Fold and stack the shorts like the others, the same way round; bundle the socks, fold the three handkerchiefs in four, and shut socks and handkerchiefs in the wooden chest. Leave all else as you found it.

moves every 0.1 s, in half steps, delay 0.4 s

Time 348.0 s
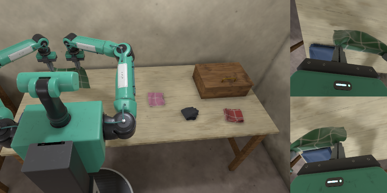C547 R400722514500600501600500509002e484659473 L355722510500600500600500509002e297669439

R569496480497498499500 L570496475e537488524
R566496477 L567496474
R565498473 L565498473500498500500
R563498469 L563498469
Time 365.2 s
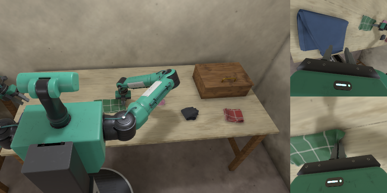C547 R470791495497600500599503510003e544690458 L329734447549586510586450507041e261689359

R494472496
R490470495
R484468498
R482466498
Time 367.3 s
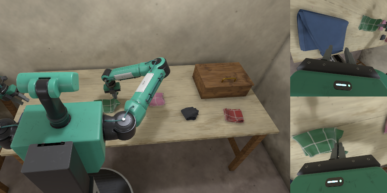C547 R457771494516599502598483510003e528676467 L329734447549586510586450507041e261689359

R463492493505500473500
R464498495503500473500
R464506495501500476500
R466514494502500478500
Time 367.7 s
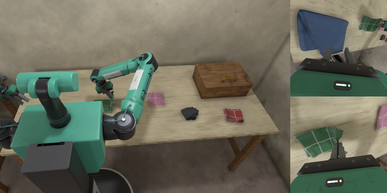C547 R448768493536593504593464509003e510674473 L329734447549586510586450507041e261689359

R466518494504498477500
R467522493502498478500
R468524495502500478500
R471524496502500478500
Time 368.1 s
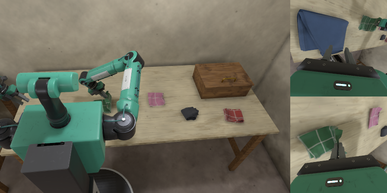C547 R440768492553584505584446508003e491675476 L329734447549586510586450507041e261689359

R473524495502500478500
R474520493503500480500
R474518495504500483500
R474518495502500484500
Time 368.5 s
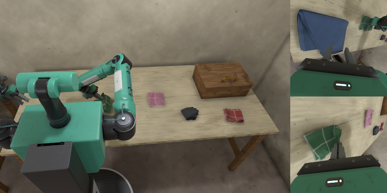C547 R432773491567574507574433508003e473681476 L329734447549586510586450507041e261689359

R477520496501500485500
R479518495501498485500
R481514496502498484500
R486510497502500484500
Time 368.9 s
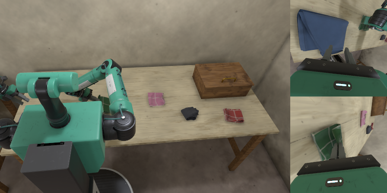C547 R426778490577563508563422506003e459689474 L329734447549586510586450507041e261689359

R490506497503500486510
R495500498502500493508
R497498499500500500514
R499498498500500504500
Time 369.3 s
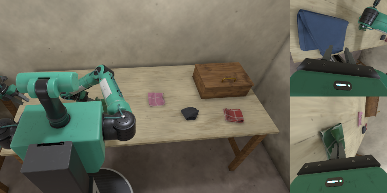C547 R421782490584553509553415506003e448696470 L329734447549586510586450507041e261689359

R499498498500500506508
R489502498499500515500
R477508496499500524500
R467508493497500527500
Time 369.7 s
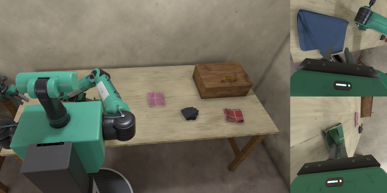C547 R419783489587548509548412505022e444699468 L329734447549586510586450507041e261689359

R463508493497500527500e505492502
R463504493497500527500e505486502
R464500495497500525500
R464494495499500524500
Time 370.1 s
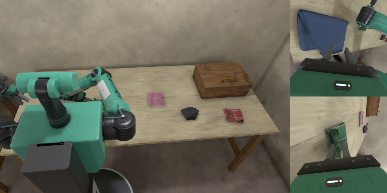C547 R416784489582557508557418505022e445698469 L329734447549586510586450507041e261689359

R466492494498500522500
R479492495499500513500
hold
R502498499
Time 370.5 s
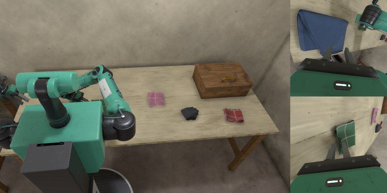C547 R406785488568573507573432507022e448695470 L329734447549586510586450507041e261689359

hold
hold
hold
hold
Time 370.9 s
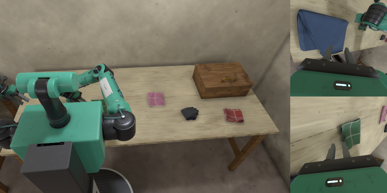C547 R402784487562578506578438508022e448694470 L329734447549586510586450507041e261689359

R504498499
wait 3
R508476499499500515504 L506500500501500502500
R515454501498500529507 L511502500500500504500
R522444502498500533500 L517502500500500504500
R523448500495500532503 L519502499500500504500
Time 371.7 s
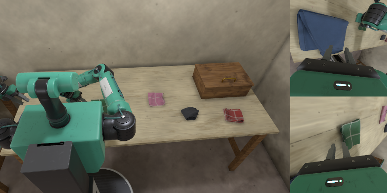C547 R403784488562578506578438508022e448694470 L329734447549586510586450507041e261689359

R523450500495500532500 L519504499500500504500
R523452500498500533500 L520504501500500504500
R526456501498500533500 L522504502500500504500
R530460501497500531503 L525504503500500506500
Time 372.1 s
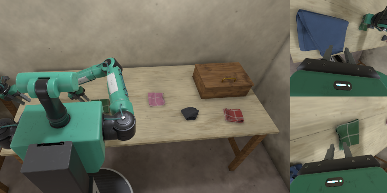C547 R406775488546589505588454509032e461686475 L331735448547588509587452507041e261689361

R537464501498504522500 L529504504500500506500
R542466499498510511500 L532504505498500507500
R548468497501512508500 L533506507498500507500e505486545
R554470496501510508500 L536506510498500507500e504484550
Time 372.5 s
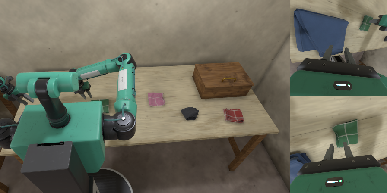C547 R411765488523597503597477510035e482678477 L335736448544589509589455508041e261688365

R562470494500510506500 L543506511498500507500e508484559
R567470491500510506500 L547506512498500507500
R569472491501512508500 L551506515498500507500
R570474488499512509503 L551508517498500507500
